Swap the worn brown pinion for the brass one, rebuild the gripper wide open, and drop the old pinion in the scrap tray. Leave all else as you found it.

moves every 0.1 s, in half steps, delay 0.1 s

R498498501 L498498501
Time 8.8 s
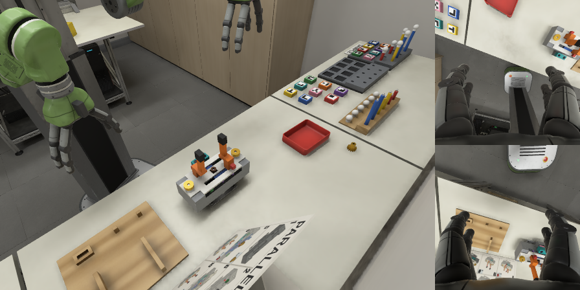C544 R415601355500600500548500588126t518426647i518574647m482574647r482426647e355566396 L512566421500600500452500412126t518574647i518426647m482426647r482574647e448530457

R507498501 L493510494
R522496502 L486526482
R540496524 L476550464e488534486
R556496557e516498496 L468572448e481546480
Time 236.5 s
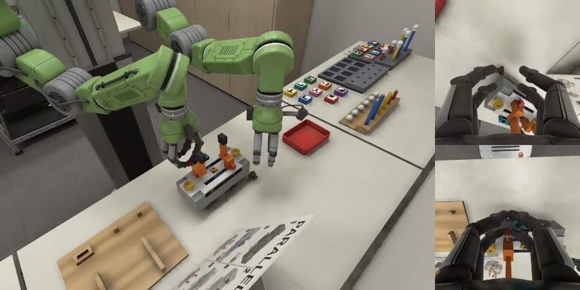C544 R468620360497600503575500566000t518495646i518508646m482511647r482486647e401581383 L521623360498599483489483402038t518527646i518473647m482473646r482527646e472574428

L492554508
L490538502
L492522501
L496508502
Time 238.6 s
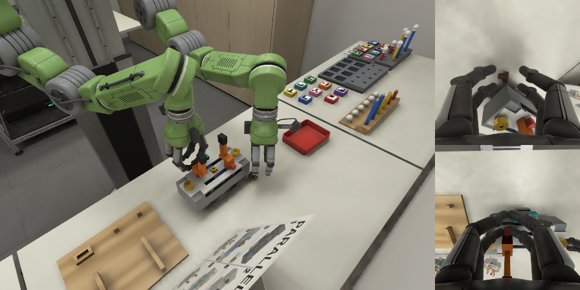C544 R472621357496600504574501567000t518495646i518508646m482511647r482486647e405578381 L520632361499599483492483402038t518527646i518473647m482473646r482527646e470577430

hold
hold
hold
R498500501497500499500
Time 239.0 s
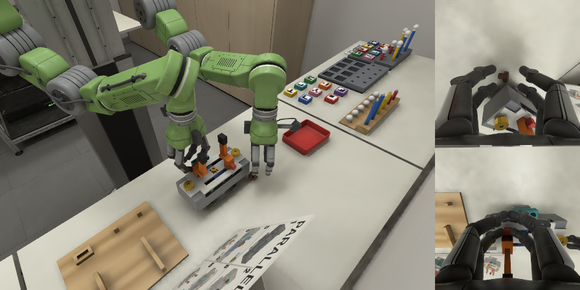C544 R473620356496600505574500567000t518495646i518508646m482511647r482486647e406578380 L520632361499599483492483402038t518527646i518473647m482473646r482527646e470577430

R496502502
R495504504497500499500
hold
R494502502499500498500
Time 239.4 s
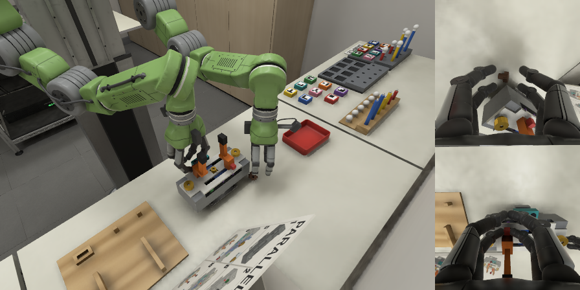C544 R472621356497600503574500567000t518495646i518508646m482511647r482486647e405579381 L520632361499599483492483402038t518527646i518473647m482473646r482527646e470577430

R496502502499500498500
hold
hold
hold
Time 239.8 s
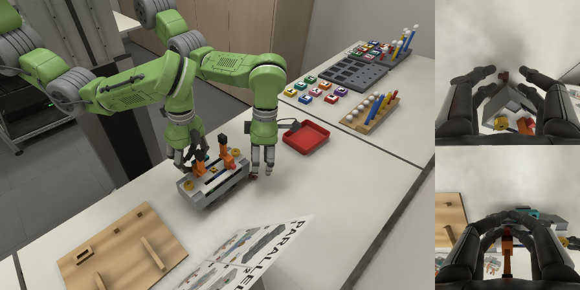C544 R472621356498600502574500567000t518495646i518508646m482511647r482486647e404580381 L520632361499599483492483402038t518527646i518473647m482473646r482527646e470577430

R498498501t500500499i500498499m500496498r500504498 L498514501
Rt500493500i500504500m500502499r500500499 L497530503
Rt500487501i500511501m500508500r500494500 L497538503
Rt500486501i500513501m500509501r500493501 L499536503497498499500
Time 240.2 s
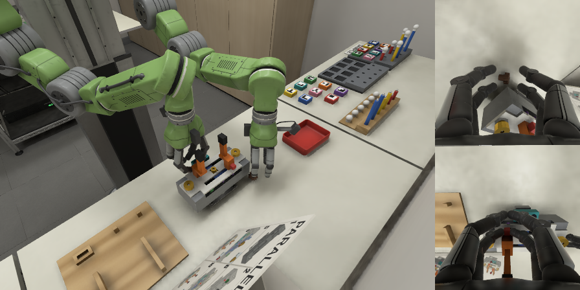C544 R472621356497600502574500567000t518493646i518508646m482512646r482486646e404579381 L520636362498599483492483402038t518527646i518473647m482473646r482527646e470578430

Rt500491500m500508500r500493500 L498532501
Rm500504500r500497500 L496524502
L498510501
R496496502
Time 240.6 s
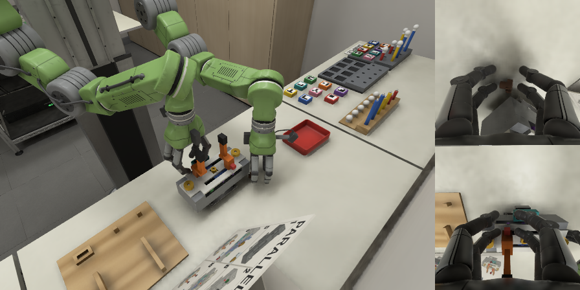C544 R472621356497600503574500567026t518479646i518521647m482521646r482479646e404579381 L520643362499598482493482402038t518527646i518473647m482473646r482527646e470580431

R489486511
R478472516
R458460498
R439456473
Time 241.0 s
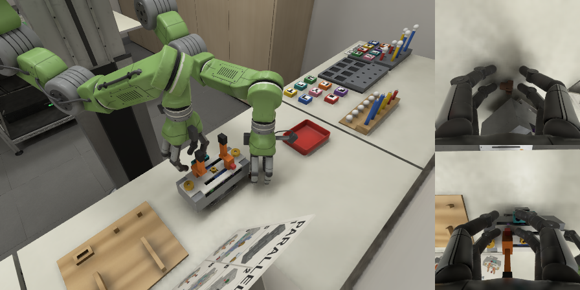C544 R469618358498600502574500567026t518479646i518521647m482521646r482479646e401578383 L520643362499598482493482402038t518527646i518473646m482473646r482527646e470580431

R428456446499500498500
R423458428497500499500
R421458420
R421458420498500501500
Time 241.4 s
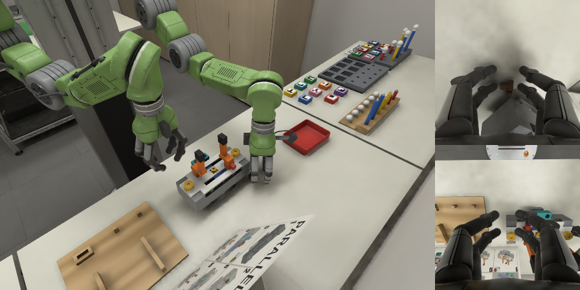C544 R455609347499600501574499567026t518479646i518521647m482521646r482479646e391572381 L520643362499598482493482402037t518527646i518473646m482473646r482527646e470580431

R424460421 Li500499500
R426464427498500501500
R438468439
R450474452496500502500
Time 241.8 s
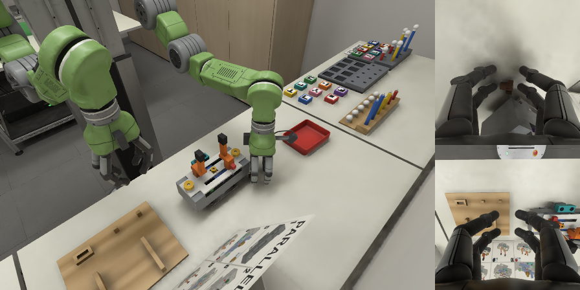C544 R440601332500600501574499567026t518479646i518521647m482521646r482479646e386565379 L520643362499598482493482402038t518527646i518473646m482473646r482527646e470580431

R466482466
R479490481498500501500
R490494491
R495498498
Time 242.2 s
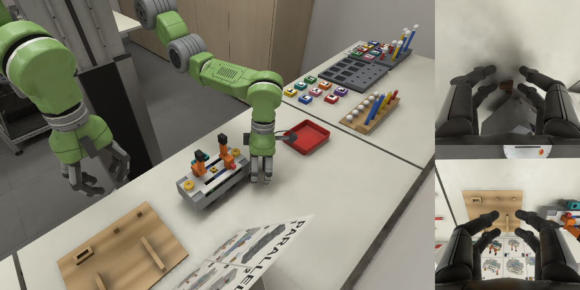C544 R434598325500600500574500567026t518479646i518521647m482521646r482479646e385563378 L520643362499598482493482402038t518527646i518473646m482473646r482527646e470580431

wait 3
Li500499501
hold
R499500503
L498500501
hold
R499498503
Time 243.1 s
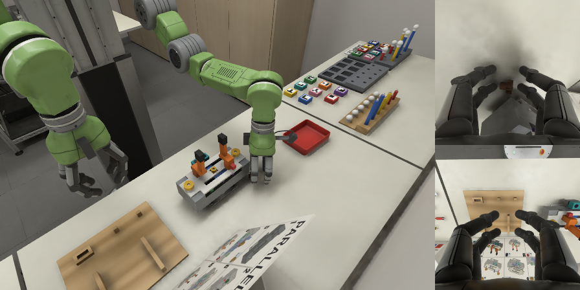C544 R434598325500600500574500567026t518479646i518521647m482521646r482479646e385563378 L520643362499598482493482402038t518527646i518473647m482473646r482527646e470580431

hold
Lt500496500i500506500m500504500r500495500
L499502503
Lt500496500m500504500
Lt500496500i500506500m500504500r500495500
Lt500496500i500505500m500504500
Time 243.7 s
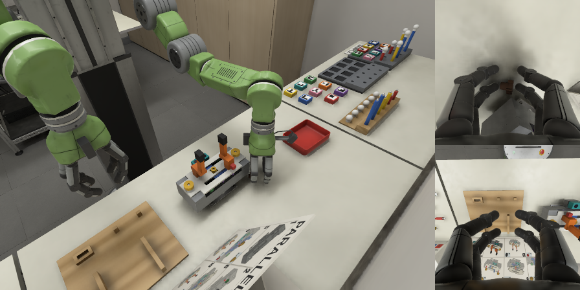C544 R434598325500600500574500567026t518479646i518521647m482521646r482479646e385563378 L520643362499598482493482402028t518523646i518479647m482477646r482522646e470580431

Lt500496500i500505500m500504500r500495500
Lt500496500i500505500m500504500r500495500
Lt500496500i500505500m500499500r500500501
Lt500496500i500505500m500499500r500501500
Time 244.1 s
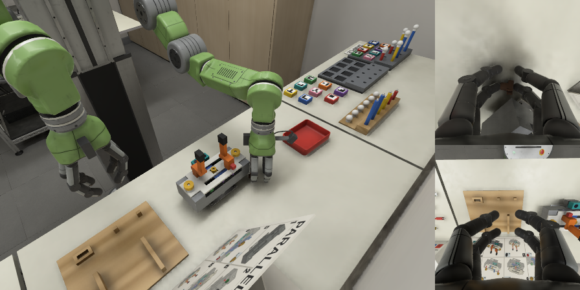C544 R434598325500600500574500567026t518479646i518521647m482521646r482479646e385563378 L520643362499598482493482402016t518517646i518485647m482480647r482519647e470580431

Lt500496500i500505500
Lt500496500i500506500
Lt500496500i500506499
Lt500496500i500506499
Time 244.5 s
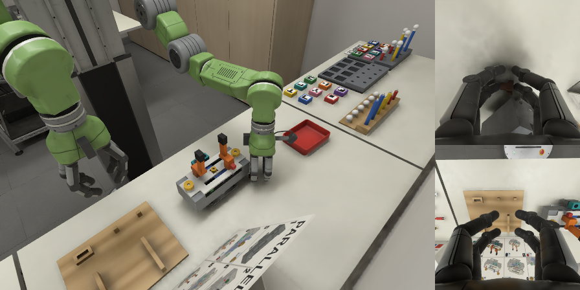C544 R434598325500600500574500567026t518479646i518521647m482521646r482479646e385563378 L520643362499598482493482402005t518512646i518491647m482480646r482520647e470580431

Lt500496500i500504500
Lt500496500
Lt500496500
Lt500499500i500503499m500501500r500498499
Lt500497498i500507497m500506499r500493498
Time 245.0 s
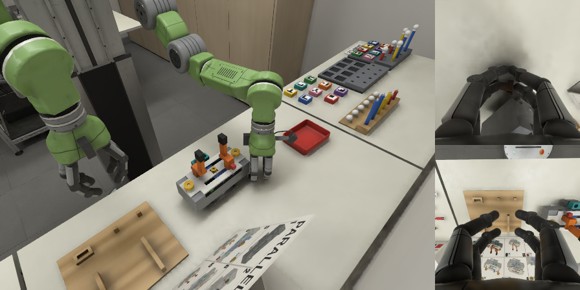C544 R434598325500600500574500567026t518479646i518521647m482521646r482479646e385563378 L520643362499598482493482402000t518508647i518494647m482480646r482520647e470580431

hold
Lt500496498i500507497
hold
hold
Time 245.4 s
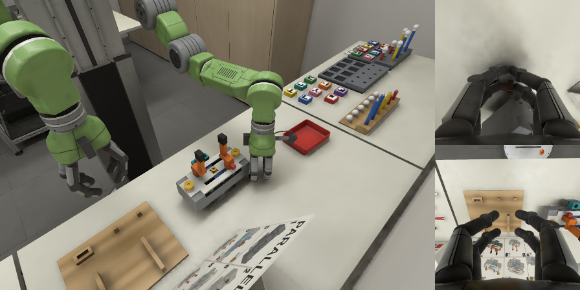C544 R434598325500600500574500567026t518479646i518521647m482521646r482479646e385563378 L520643362499598482493482402000t518508646i518496647m482481646r482518646e470580431

hold
hold
hold
Lt500497499i500505498
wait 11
Lt500498499i500504498
hold
hold
hold
Li500504498
hold
hold
hold
hold
hold
hold
Lt500498498
hold
hold
hold
hold
hold
hold
hold
hold
hold
L498496501
L501490502
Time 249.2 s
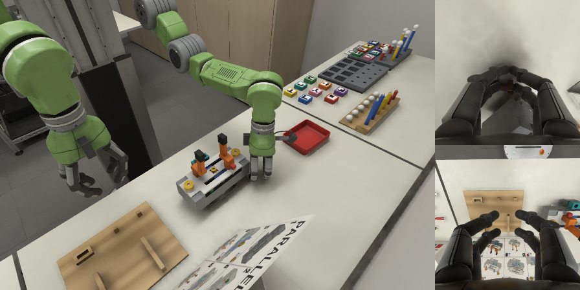C544 R434598325500600500574500567026t518479646i518521647m482521646r482479646e385563378 L520643362499598482493482402000t518509646i518496646m482481646r482517646e470580431

Re498488501 L508478503e504500498
L519466509
L524464512
L522470512
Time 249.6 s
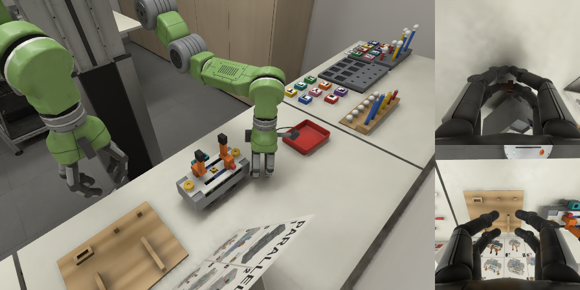C544 R434598325500600500574500567026t518479646i518521647m482521646r482479646e384561379 L523638363499598482493482402000t518509646i518496646m482481647r482517646e471580431

L515480509
L506490504
hold
hold
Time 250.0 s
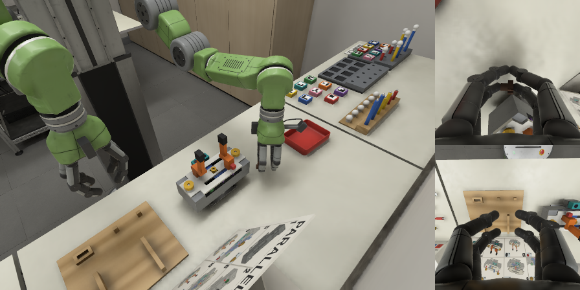C544 R434598325500600500574500567026t518479646i518521647m482521646r482479646e384561379 L525635364499598482493482402000t518509646i518496646m482481647r482517646e472579430

hold
hold
hold
hold
hold
hold
hold
hold
hold
hold
hold
hold
Li500503498
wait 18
L511490511504506500500
L527482523511512500500
L547472539516520498500
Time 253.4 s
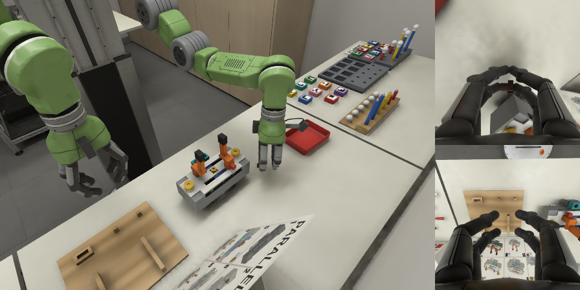C544 R434598325500600500574500567026t518479646i518521647m482521646r482479646e384561379 L528634366498599485489485402000t518509646i518496646m482481647r482517646e474577429

L561468553520528496500
L574468564518532497500
L580472573516532496500
L581478579509532496500
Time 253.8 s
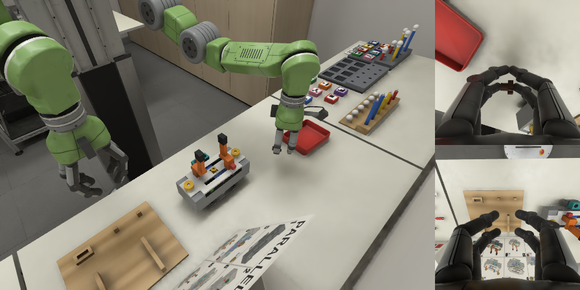C544 R434598325500600500574500567026t518479646i518521647m482521646r482479646e384562379 L543628378499600498468498405000t518509646i518496646m482481647r482517646e483570428

L579484580506532498500
L575490577502530499500
L570492570502526499500
L556504557501520497500
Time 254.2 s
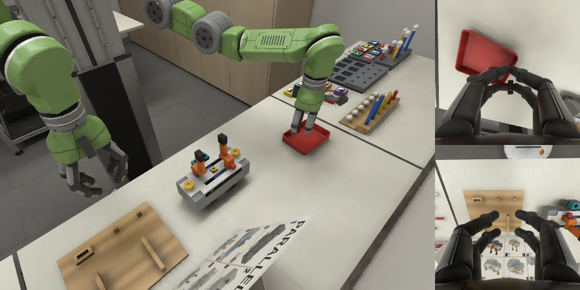C544 R434598325500600500574500567026t518479646i518521647m482521646r482479646e384562379 L559626394499600500449500414000t518509646i518496646m482481647r482517646e492565432

L538514540499516498500
L517520521
L505516507
L497510499
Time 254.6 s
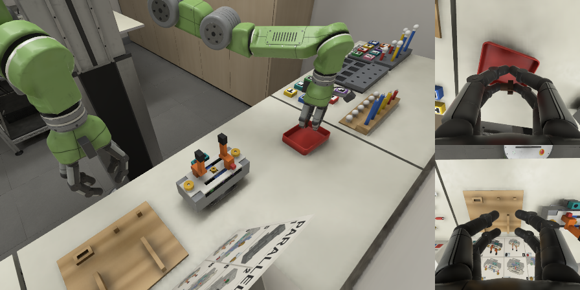C544 R434598325500600500574500567026t518479646i518521647m482521646r482479646e384562379 L564630399499600500443499418000t518509646i518496646m482481647r482517646e495565434

hold
hold
hold
hold
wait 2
